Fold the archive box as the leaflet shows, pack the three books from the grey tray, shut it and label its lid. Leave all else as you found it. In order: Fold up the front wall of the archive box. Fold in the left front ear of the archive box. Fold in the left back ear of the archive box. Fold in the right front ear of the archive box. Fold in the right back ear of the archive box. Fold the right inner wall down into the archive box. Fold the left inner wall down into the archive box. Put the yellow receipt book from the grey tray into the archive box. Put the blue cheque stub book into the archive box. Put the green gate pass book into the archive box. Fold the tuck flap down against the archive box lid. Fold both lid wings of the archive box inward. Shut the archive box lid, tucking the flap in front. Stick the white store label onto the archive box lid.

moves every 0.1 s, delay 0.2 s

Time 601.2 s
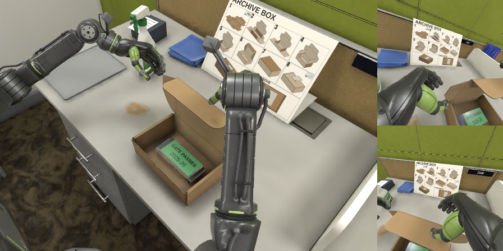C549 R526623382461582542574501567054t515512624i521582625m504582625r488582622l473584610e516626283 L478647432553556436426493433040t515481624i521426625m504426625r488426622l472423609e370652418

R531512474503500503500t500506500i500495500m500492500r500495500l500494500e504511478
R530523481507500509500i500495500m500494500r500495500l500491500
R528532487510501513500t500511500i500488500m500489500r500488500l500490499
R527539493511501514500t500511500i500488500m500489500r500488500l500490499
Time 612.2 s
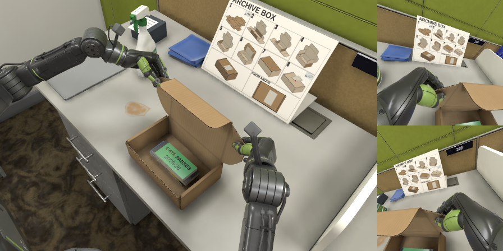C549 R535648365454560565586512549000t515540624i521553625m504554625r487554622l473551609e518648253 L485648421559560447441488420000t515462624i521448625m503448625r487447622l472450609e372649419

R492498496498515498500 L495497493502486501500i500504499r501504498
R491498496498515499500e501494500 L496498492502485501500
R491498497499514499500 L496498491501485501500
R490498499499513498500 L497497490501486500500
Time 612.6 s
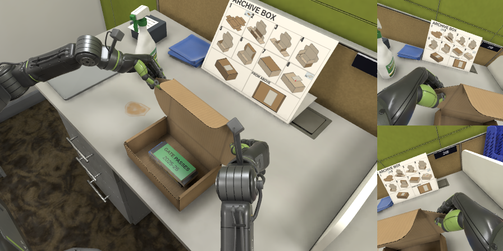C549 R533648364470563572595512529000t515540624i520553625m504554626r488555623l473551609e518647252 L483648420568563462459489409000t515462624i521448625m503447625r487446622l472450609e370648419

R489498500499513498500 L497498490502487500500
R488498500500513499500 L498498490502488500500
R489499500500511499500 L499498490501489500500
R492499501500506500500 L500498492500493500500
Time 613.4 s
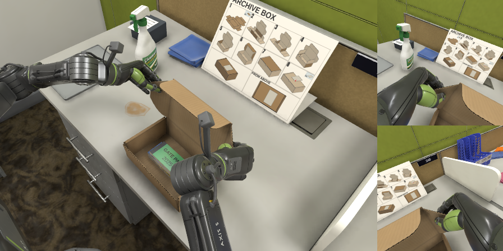C549 R529647363495564577600508500000t515541624i520554625m505554626r488554622l473551609e518645256 L482647416575564486488492401000t515461624i521448625m503447625r487447622l472450609e376647419

R491498501496506503500 L499498490497494504500e516491498
R490497501495507504500 L500497488497493505500e517493498
R491497502495507504500 L500498488497492505500e519493497
R491498503497506502500 L501498489498493503500t503489497r500502499
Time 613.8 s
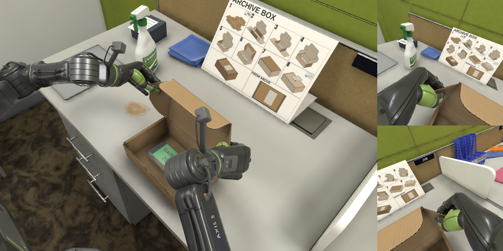C549 R527647363498567575599510493000t515541624i520554625m505554626r488553622l473551609e519644259 L481647414574567489495490401000t515461624i521448625m503447625r487447622l472450609e379645419

R491499503498506500500 L502499490500494502500
R491499504498506500500 L503499491501494502500
R490498505499506500500t502511496i500492497m500496498r500497498 L503498491500494501500i499507497m501505498
R491499505499505500500 L503498491500495501500
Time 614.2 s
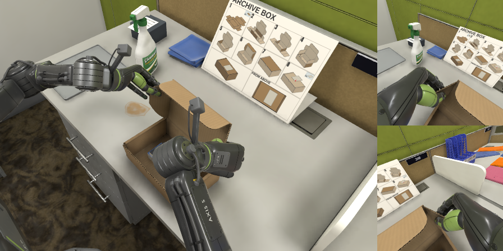C549 R525647363505570572598512482000t515541624i520555625m505554626r488552622l473551609e519642266 L482647411572570497507489401000t516460624i521446626m503447625r487449621l472450609e386643417

R492499505499504499500 L504499492500496501500
R492499506499503499500i500493498r500501500 L504499492501496501500
R492499506499503500500 L504499492501497501500
hold
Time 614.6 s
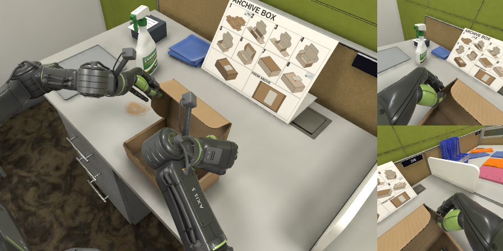C549 R523646364512570570596510473000t516541624i521556626m504554625r488550620l473551609e518641272 L483647409571570504516489402000t516461624i521445626m504448625r487449621l472450609e391642416

R495499503 L502499495t500491496
hold
Rt499510497r500501501
hold
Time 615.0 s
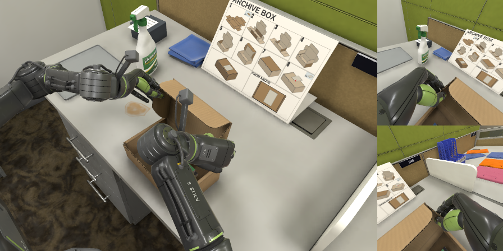C549 R522646365515570569595510470000t517542624i521557626m504554625r488551620l473551609e518641275 L483647408570571507519491402000t517460624i521444626m504448625r487449621l472450609e394641415

R495500503t500505498i500495498m500498499 L502499495t499495499i500505499m500502499
R492499503t500500499i500499500m500499500r500499499 L501498492499501500500t500499500i500501500m500501500
R487498503500499500500t500498500i500501500m500501500r500500499l500502500 L500498488500500500500t500502500i500498500m500498500r500498500l500498500
R483498505501501499500t500496500i500502499m500503499r500503499l500504500e498497512 L502498483501499499500t500504500i500497499m500497499r500495500l500496500
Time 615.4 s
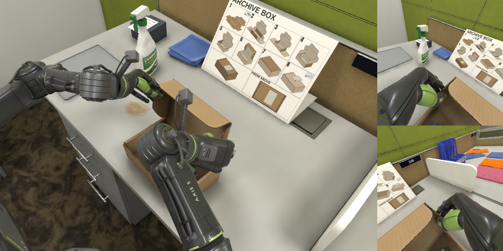C549 R522646365515570569595510470000t517542624i521559626m504555626r488552621l473551609e518641275 L483646407570571507519491402001t517461624i521443627m504447626r487449621l472450609e394641415

R481499507501501498500t500499500i500499499m500500499r500502500l500502500e497497515 L504499481501499499500t500500499i500502499m500501499r500499500l500499500
R481499509t500498500i500499499m500501499r500504500l500503500e496498516 L506500481501500499500t500501500i500503499m500500499r500498500l500498500e515497493
R483500510501499498500t499489500i500503498m500509499r500512501l500512500 L507500482502501498500t499510500i500496498m501489499r500492500l500484500
R484501510502498497500t498484499i500505498m500512498r500512501l500518500 L508500483502502497500t497515500i500494498m501487499r500484501l499483500
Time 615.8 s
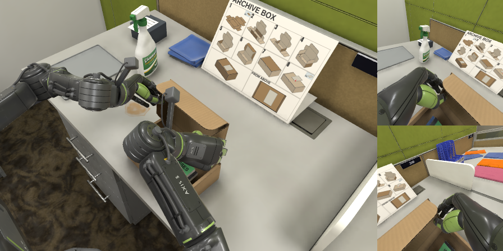C549 R516646367518569570594508467012t517537624i521567627m504560626r488554620l473554609e517640280 L484646402571570511522492403012t518465624i521433628m504442626r487447621l472448609e399641413

R488502507502498498500t498486499i500502497m500510499r500510501 L506502488502501498500i500497497m500488500l500488500
R494501504t499494500i500499498m500504500r500507501l500508500 L503501494501501499500t498504500i500500497m500495500r500491501l500492500
Rt499500500i500495498m500500501r500505500 Li500504498m500499500r500496500
R498500501i500495499 Li501505499
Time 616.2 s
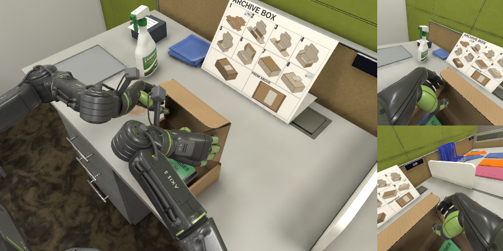C549 R511646370520566572595506468037t515522624i521576625m504572625r488567621l473571610e516640284 L487646396574567513522494403037t516479624i521425625m504429625r487432622l472431609e403641411

Ri500494499m500499500 Lt500499500
Ri500494500 Li500505500
Li500505500
Ri500495500 Li500505500
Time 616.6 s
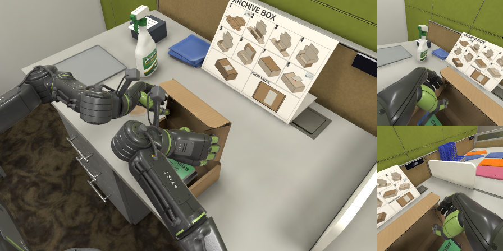C549 R511646370520567572595506469034t515523624i521573624m504571625r488571621l473573610e516641285 L487646396574567512521494402034t515477624i521427624m504429625r487429622l472427609e403641410

hold
Ri500497500
Li500503500
R498498498500498500500 L496499498499502500500
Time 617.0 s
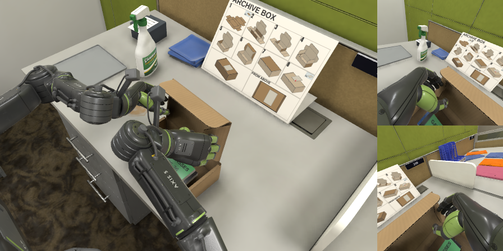C549 R511646370519567572595506469032t515523624i521570625m504571625r488571621l473573610e516641285 L487646396574567512521494402032t515477624i521430625m504429625r487429622l472427609e403641410

R493497490500492502500i501498500 L488497495498508501500
R490495482500486504500 L480495493497514501500i500501500
R491495478500483503500i501499501 L476495495497517500500
R495496476501482502500r500499500 L475496499497518499500t500499500i500500501m500501500r500501500l500501500e456505516
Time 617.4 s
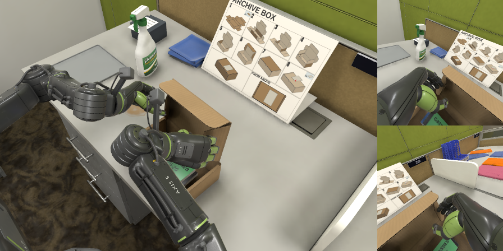C549 R509646367512567573597508477032t515523624i521569625m504571625r488571621l473573610e516641282 L484646394574568504513492401032t515477624i521432625m504429625r487429622l472427609e401641412

R501496476502482502500t501505500i499498500m500498500 L475497505498518499500i500500501
R508497475502483502500t501510498i499495498m500496499r500498500l500498500e500502442 L475498512498517499500r500502500l500502500
R516499476502483503500t501514497i499493498m500495499e495502442 L477499518498517498500t500494499i500503499m500502499
R521500478502482503500t500498501i500500501m500499500l500500499e491503445 L481500523498517498500t500499500i500502499m500501500r500502500l500502500
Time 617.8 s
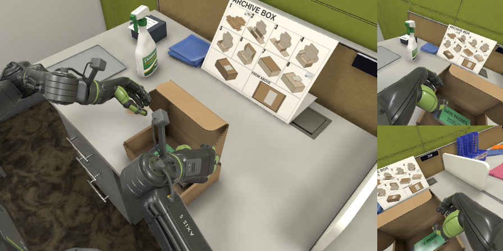C549 R507644357490566575599511504028t515526624i521568626m504569625r488570621l473573610e519643263 L473645394573566482486489402031t515476624i521431626m504430625r487430622l472428609e383644418

R525501483502482502500t499496502i500502501r500498500l500498500 L486501527498517498500t500494499i500505499m500502500r500502500
R528501488503483502500t499494502i500503501m500501501 L492502529497517498500t501490498i500507499m500503500
R530503495504484503500l500498500 L499504530497517497500t500501500i500499500m500501500
R532505502506484503500t500499500 L505505531496516495500t500504501i500496501m500501500
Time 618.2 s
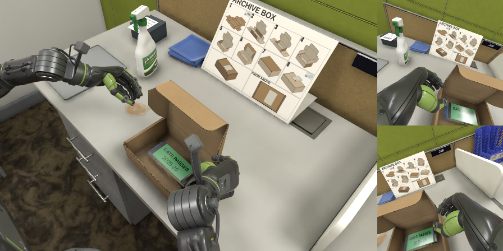C549 R516645349468563571594514530023t515528624i521566625m504567625r488568621l473570609e516644240 L465645404567563462461486409023t515472624i521436625m504432625r487432622l472430609e360647419

R532507507506484504500 L511507531495516494500
R530507512506485504500 L515508529496516494500
R525507517506485503500 L519507523496515495500
R518506521505487503500t500497500i500503500m500502500r500503500l500503500 L522506516496513496500t500503500i500497500m500497500r500497500l500498500
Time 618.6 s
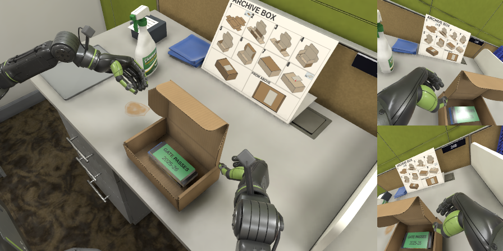C549 R530647350447555565583516553025t515527624i521567626m504567625r488567621l473569609e514647237 L468647417560555442439484423025t515473624i521433625m504433625r487433622l472430609e354650418

R510504525503493501500 L525504506498508497500
R503502523 L523503500i500498500r500498500
R499500513 L513501498
L503499498501499500500
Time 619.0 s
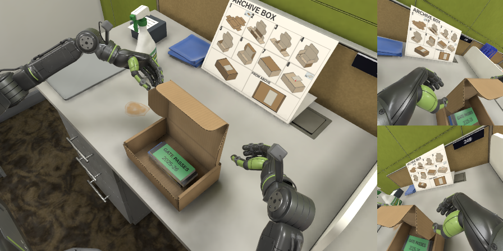C549 R536649360436549559573515567030t515525624i521569626m504569626r488570621l473572609e517652250 L479650423552549430426485434030t515475624i521431625m504431625r487430622l472428609e367654418

R499499499
hold
hold
R491498500502500498500t500498500i500502500m500502500r500502500l500502500 L499497493501500498500t500503500i500497500m500497500r500497500l500497500
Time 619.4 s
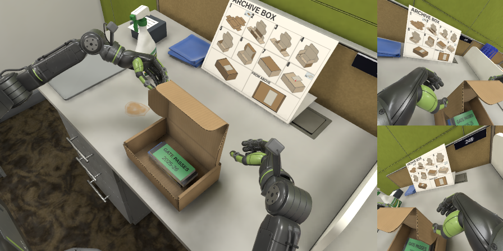C549 R536650362436550559573515566030t515524624i521569626m504569626r488570621l473572609e517652254 L481650422552550431427485434030t515476624i521431626m504431625r487430622l472428609e370654418

R482497501503499497500t500495500i500505500m500506500r500505500l500506500 L499496485503500497500t500506500i500494500m500494500r500494500l500494500
R479497504t500491500i500508500m500509500r500508500l500509500 L501497481t500508500i500492500m500492500r500492500l500492500
R481498508501500499500t500495500i500504500m500504500r500504500l500504500 L506498481501500499500t500505500i500496500m500496500r500495500l500495500
R483498512t500497500i500502500m500502500r500502500l500502500e501498504 L510499482r500498500
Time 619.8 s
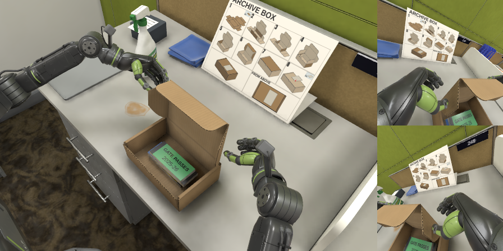C549 R531649363437550560573512567037t515521624i521573626m504573626r488574621l473576609e517653252 L481649418554550432426489433039t515480624i521426626m504426625r487426622l472424610e369655418

R484499513t501502500i500499500m500499500r500496500l500496500 L511499483t500496500i500504500m500504500r500504500l500504500
R486499514t501507499i500497499m500498499 L512498485t501492500m500501500
R488499515t502514498i500493499m500497499r500494500l500494500 L513499487t501484498i500507499m500503500r500506500l500506500e511498499
R492499514t502523495i500489498m500494499 L513500490t502475493i500512497m500506498r500505500l500505500e510497499
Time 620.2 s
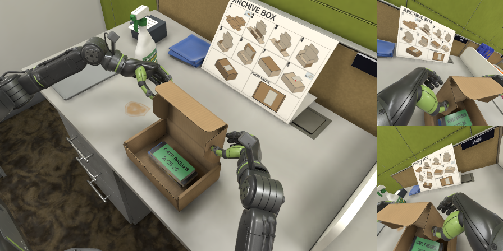C549 R525649368438550560574511567043t514518624i521576626m504576626r488575621l473577609e517653253 L486649411554550432426489433042t515482624i521426626m504425625r487425622l472423610e371655418

R494500513t502523494i500488498m500494499 L512500493t502475493i499513497m500507498
R496500511t502515496i500491498 L511499495t502489497i499508498m500503499
R498500510t502511497i500488497m500494499r500497500l500497500 L510499496t502495499i500508498m500501500
R500499509i500489497m500494499r500495500l500494500 L508499498t502494498i500509498m500501500
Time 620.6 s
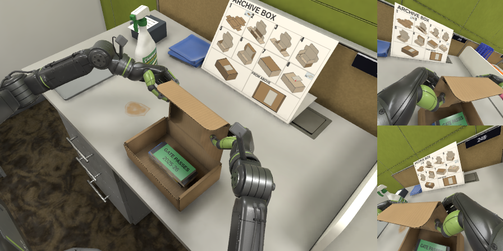C549 R522649374438550560573511567015t515538620i521567624m504570624r488570621l473573609e517653258 L491649408554550432426489433014t515461620i521433624m504431623r487430622l472428610e376654417

R500499507t501508498i500490498m500494499r500494500l500494500 L507499499t502491496i500509497m500502499
R499499504t501509497i499491498m500496499r500495500l500495500 L504499499t502488495i500509497m500503499
Rt502511496i499490497m500496499r500496500l500496500
Rt502513495i499488496m500496500r500497500l500497500 Lt502488495i500511497m500507499r500506500l500506500
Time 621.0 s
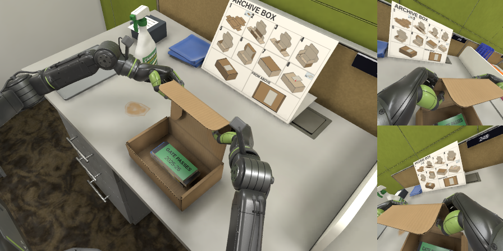C549 R522649377438550561574511567005t515542620i521560623m504563623r488565621l473567609e517653262 L495650407554550432426489433006t515457619i520439622m504433623r487430622l472428610e380654417

Rt502514494m500496499l500498500 Lt502487496i500512497r500507500l500507500
Rt503516493i500486495m500495499r500498500l500498500 Lt502487495i499513496m500506499r500506500l500506500
R497500501t503518492i500485494m500494498r500497500l499498500 L500499498t502485494i499515495m500505499r500504500l500504500
Ri500484494r500495498 Lt502484493i499516495m500506499r500503500l500504500
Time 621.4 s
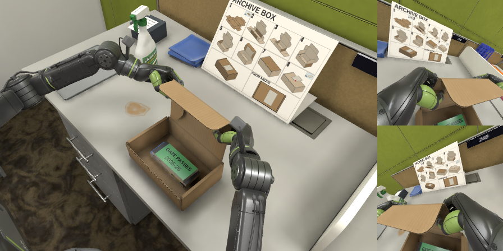C549 R522649377438550561574511567003t515543620i520560624m504561623r488562622l473563609e517653262 L495650407554550432426489433002t515456619i521440623m504438622r487436622l472434610e380654416

Rt503520491i500484494m501494498r500495498l500498500 Lr500503500
R497500501i500484494m501493498 Lt503483492i500516494m500506498r500503500
Lt503482492i500517494m500507498r501505498l500502500
Lt503481492r501506498
hold
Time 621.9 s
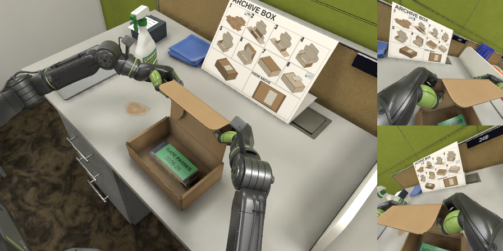C549 R522649377438550561574511567002t515542621i521559624m504560624r487560621l473561609e517653262 L495649408554550433427489433001t515456620i520441624m504440623r487440622l472439610e380654416

Rt502516493i499488496m500495498r501497499 Lt502485494i500513495m501505498r500503499l500501500
R498499501t501506498i500496499m500498499r500499500 L500499498500500500500t501495498i500504499m500502499r500501500l500499500
R500498499500500500500t500499500i500501500m500501500r500501500l500501500 L499499499t500500499i500499500m500499500r500499500
R504499496t500497500i500503500m500503500r500503500l500504500 L498499501t500502500i500498500m500497500r500497500l500497500
R508499492499499501500t500500499i500500499m500501500r500501500l500501500 L497500504499500501500t500499500i500500499m500500499r500500499l500499500
R511499486t500499500i500501500m500502500r500502500l500502500 L491500508t500501500i500499500m500499500r500498500l500498500
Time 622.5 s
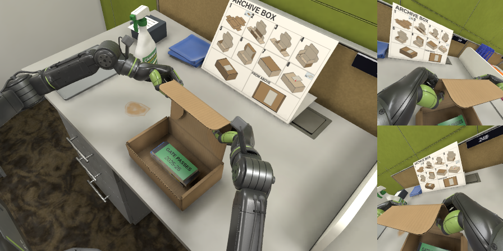C549 R523649377438549561574511567006t515540621i521560624m504561624r487561621l473561609e517653262 L495649408555550433427490433004t515458621i520439625m504439624r488439622l472439610e380654417

R511499482t500490501i500509500m500509500r500510500l500512500 L484499512t500510500i500492500m500491500r500490500l500491500
R515499477t500479502i500518501m500515501r500513500l500516500 L478499517t500522501i500482500m500488500r500483500l499483500
R520498474t500478502i500516501m500512501r500513500l500514500 L475499523t500524502i501484500m500485501r500487500
R523498473t500488502i500506501r500507500 L475499526t500514502i501493500m500492501l500491499
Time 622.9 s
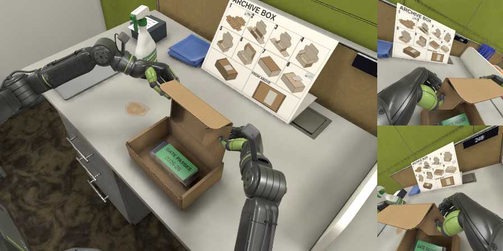C549 R528649371437549560573512567020t515532622i521567624m504568624r487568622l473570610e517653259 L490649412554550432427488433018t515466622i520433625m504433624r487432622l472432610e377654417

R522497474 L476498525501501500500t500506501i501498500m500495501r500497500l501495499
R512487479 L484499516507503499500t500502501r500497500
R502475486t500501500 L493499507513506498500t501504500i500497500m500496500r500495500l500496500
R497470490 L497499502515507499500
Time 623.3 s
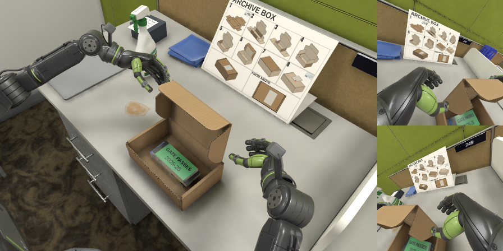C549 R538648360437549560573512567046t515516625i521577626m504577625r487578622l473580610e517653252 L480649423554551433426490433049t514485624i521421625m504421625r487421622l472419609e369655418

R494471493 L497498502516507499500t500505500i500495500m500495500r500496500l500495500
R493473496e502486499 L497499502516507498500l500497500
R492475499 L497499502516507498500t500505500i500495500m500496500r500496500l500496500
R489477503 L497498502516506498500t500503500l500498500
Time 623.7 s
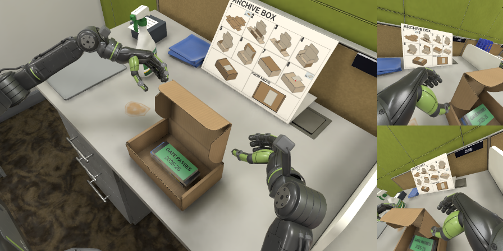C549 R536636356437550560573512567046t515516625i521577626m504577625r487578622l473580610e517648251 L478650425548565441420507441058t515490624i521417625m504417625r487416622l472414609e369654418

R487479507 L497498501516506498500t500504500i500496500m500496500r500495500l500496499
R486481510 L497499501516507498500t500503500
R484484513t500499500i500501500m500501501r500501500 L497499502516507498500t500505500i500496500m500495500r500495500l501498500
R484488516 L497499502515507499500
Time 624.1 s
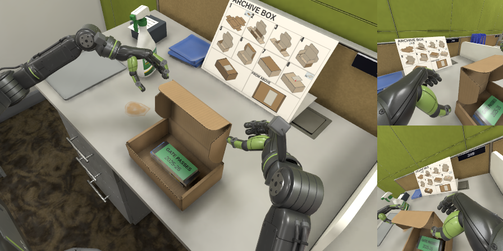C549 R532627358437550560573512567046t515517625i521577626m504577625r487578622l473580610e518643252 L477650426545577454415522453067t515494624i521412625m504412625r487411622l472410608e369653418

R483490518500500499500t500497500i500503500m500503500r500503500l500502500 L497499501515507499500t500505500i500496500m500495500r500496500l500497499
R483493518499500497500 L497500501516507498500t500503500l499496499
R483495518498500495500t500495500i500505500m500505500r500505500l500505500 L496500501516507498500t500504500i500495500m500496500r500496500l499495498
R484497518496500493500t500495500i500505500m500505500r500504500l500505500 L496500501516507498500e496497501
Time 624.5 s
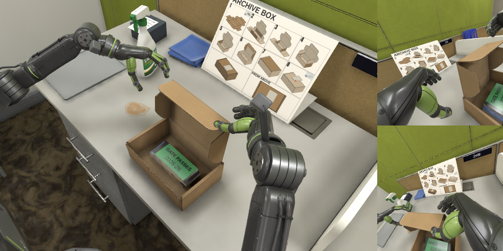C549 R525622365437551559573511567049t515515625i521579626m504579625r487580622l473581610e519640258 L476651428543585469411534469077t515499624i521408625m504407625r487407622l473407608e368652418

R484497517495500491500t500495500i500505500m500505500r500505500l500504500 L497499501516506498500t500504500i500495500m500496500r500495499l500496498
R485500517495500490500t500494500i500505500m500505500r500506500l500503500 L497499501515506498500
R486502516495500490500t500494500i499505500m500505500r500505500l500502500 L497500501515507499500t500505500i500496500m501495500r500496500l500496498
R487503516495500491500t500493500i499506500m500507500r500506500l500506498 L497500501516507499500r500497500
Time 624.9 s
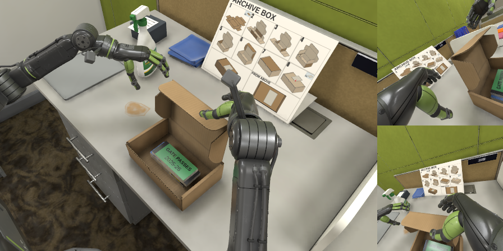C549 R518622373444561556574507567061t515509625i522585626m504585625r487585622l473587610e519636266 L475651429543589487410542487087t515504624i521402625m503403625r487402622l472403606e366651419

R487503516495500491500t500494500i500506500m500506500r500505500l500506498 L497501501516507498500t500504499i500496500m500495500r500496500l499495497
R486503516495500490500t500493500i500507500m500507500r500507500l500507497e497487516 L499503501516507498500m500497500
R486502516495500490500t500493500i500507500m500506500r500507500l500506497 L502507501515507498500m500498500r500497500
R487503515495499490500t500493500i500506500m500507500r500507500l500506497 L508513500512509499500m500499500
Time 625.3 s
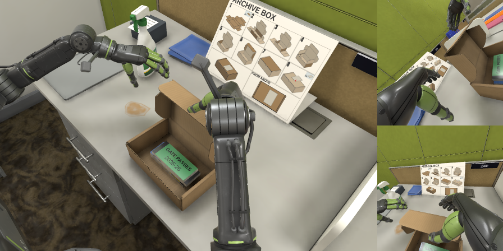C549 R513624380454573550575502567077t515501625i521593626m504593626r487593622l472594608e518632274 L474652431545589504411544507096t515509624i521396625m504397625r487397621l472400605e365652419

R487504515495499491500t501494500i500505500m500507500r500507500l499507497 L514521500508512501500
R487504516495500491500t501495499i500505499m500506500r500506500 L521529501505514502500
R488504514495500491500l499505497 L524532500503514503500
R493501508497500494500 L516520499502509502500
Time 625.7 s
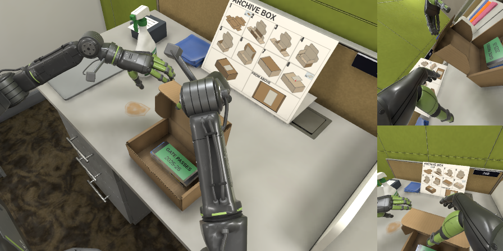C549 R507626388465582544574496567095t515492624i521602626m504602626r487602622l473599605e516627282 L479660432546588511414542528096t515510623i521396625m504396625r487395621l472400605e368654418

hold
L500498498
hold
hold
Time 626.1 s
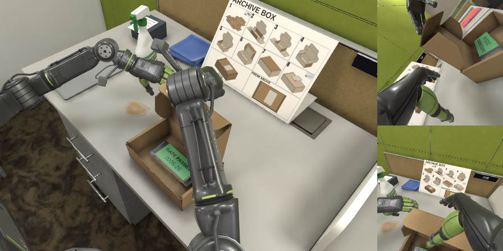C549 R505628391471586541574493567096t515490624i521601626m504604626r487604622l473600605e514624287 L485667432545589508416539539096t515510623i521396625m504396625r487395621l472400605e377657416

L500499500
R500500499
L499498499
hold
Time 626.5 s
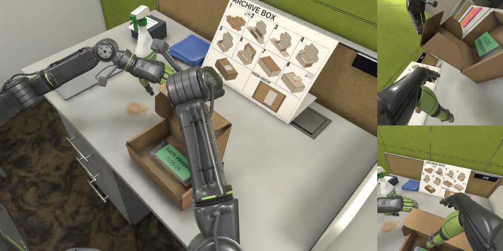C549 R505628391471586541574493567096t515490624i521601626m504604626r487604622l473600605e514624287 L485667432545589508416539538096t515510623i521396625m504396625r487395621l472400605e377657416

hold
hold
R495517495 L502503498500501500500
R490534491 L504507497
R487534487 L506508496501501500500
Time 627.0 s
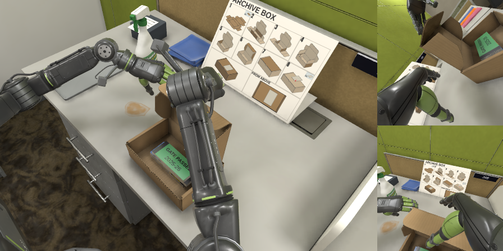C549 R505628391471586541574493567096t515490624i521601626m504604626r487604622l473600605e514625287 L485667432545589508416539538096t515510623i521396625m504396625r487395621l472400605e377657416

R483523484499500499500 L506507495501501500500
R479514482l499502499e503503488 L506508493500502500500
R477508480498500499500l499502499 L508508491500502501500
R476507479497500497500l499503499 L512508487501505501500
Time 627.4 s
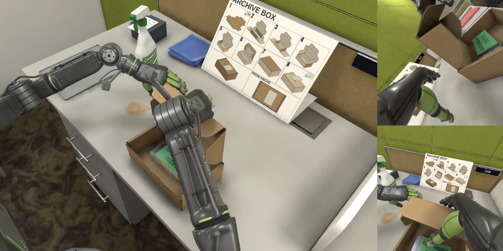C549 R498641385472587541574493567096t515490624i521601626m504604626r487604622l473600604e517632281 L487671431545589508417539540096t515510623i521396625m504396625r487395621l472400605e379659415

R476509480496500495500i500503499r500499500l498503499 L516507483502508501500
R477512482494501493500 L518509479503509502500e521497495
R477515483493501491500t500504501i500500499m500496500r500496500l499501500 L520508476503510502500
R478519484493501491500t500507502m500499500r500497500l500499501 L521507476502511502500
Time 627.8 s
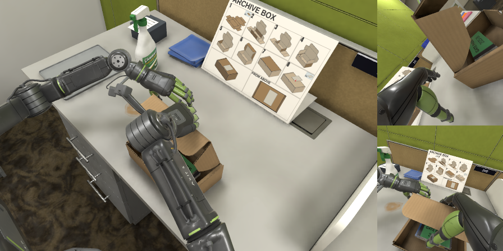C549 R489646376478590537573491567096t515490624i521601626m504604626r487604622l472604602e517631278 L493676424544590505420536548096t515510623i521396625m504396625r487395621l472400605e384661414

R482520486493501492500t500509502i500499500m500499500r500496500l500499500 L519508477502510502500
R489512491495500495500t500508501r500497500l500501500 L512504485501506501500
Rt500507501i500499500m500499500r500499500l500499501
Rt499506501i500497501m500498500r500498500
